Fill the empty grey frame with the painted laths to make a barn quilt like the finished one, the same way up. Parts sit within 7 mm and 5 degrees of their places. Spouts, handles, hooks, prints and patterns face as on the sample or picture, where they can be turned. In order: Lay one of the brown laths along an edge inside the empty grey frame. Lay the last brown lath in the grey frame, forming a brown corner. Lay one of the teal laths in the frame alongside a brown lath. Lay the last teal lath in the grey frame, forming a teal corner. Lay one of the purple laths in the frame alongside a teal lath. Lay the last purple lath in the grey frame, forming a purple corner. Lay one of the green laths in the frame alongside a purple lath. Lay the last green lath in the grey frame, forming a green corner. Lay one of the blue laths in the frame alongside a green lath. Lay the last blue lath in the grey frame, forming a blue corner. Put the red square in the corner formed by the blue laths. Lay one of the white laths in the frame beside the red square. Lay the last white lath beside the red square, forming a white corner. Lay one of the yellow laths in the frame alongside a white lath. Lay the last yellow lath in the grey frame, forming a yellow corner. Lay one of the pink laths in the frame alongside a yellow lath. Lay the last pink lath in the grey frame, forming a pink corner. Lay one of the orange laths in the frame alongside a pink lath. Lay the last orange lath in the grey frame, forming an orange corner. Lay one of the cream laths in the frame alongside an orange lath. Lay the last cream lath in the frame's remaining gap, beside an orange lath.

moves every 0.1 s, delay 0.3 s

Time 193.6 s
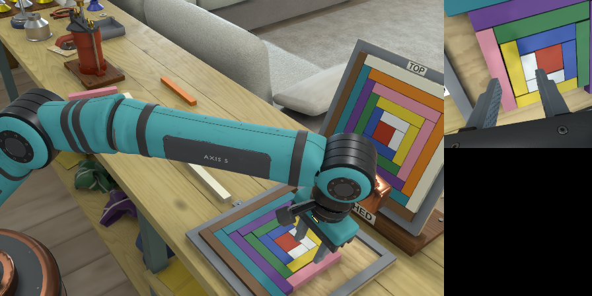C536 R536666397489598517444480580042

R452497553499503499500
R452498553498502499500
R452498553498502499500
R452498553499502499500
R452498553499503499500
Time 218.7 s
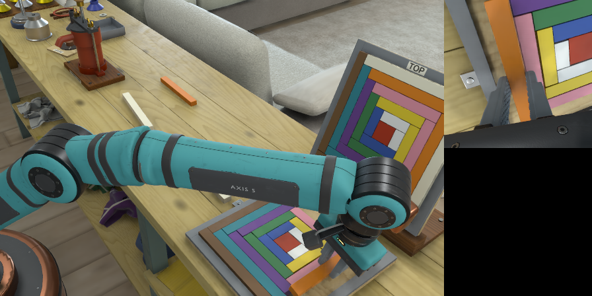C536 R547670385485597520444475579020

R496504501
hold
hold
hold
hold
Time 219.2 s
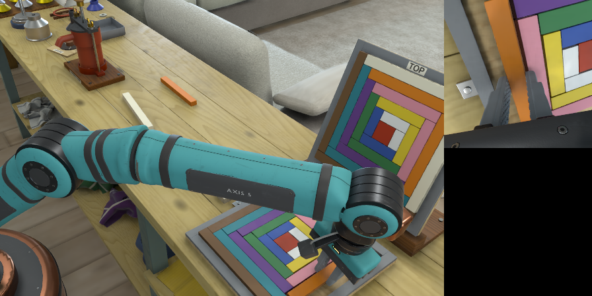C536 R546675385486597520444476579020

R498499500500500500517
hold
hold
R499498500
R498498502
R495498506
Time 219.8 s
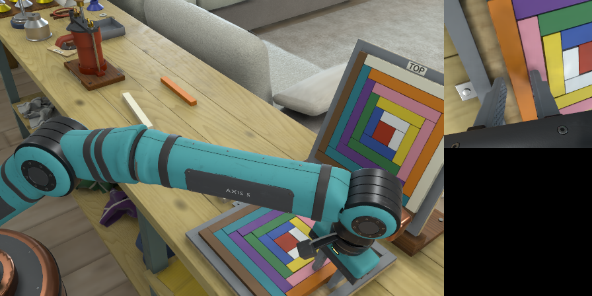C536 R546675385486597520444476579037

R493498508
hold
hold
hold
hold
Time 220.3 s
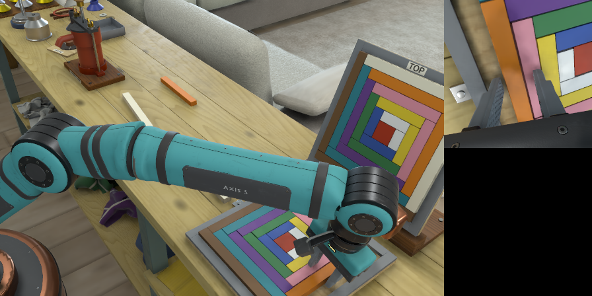C536 R544675387486597520444476579037

hold
R500496499500500500505
R501493497
R502488497
R500482499
R496478507499503500500
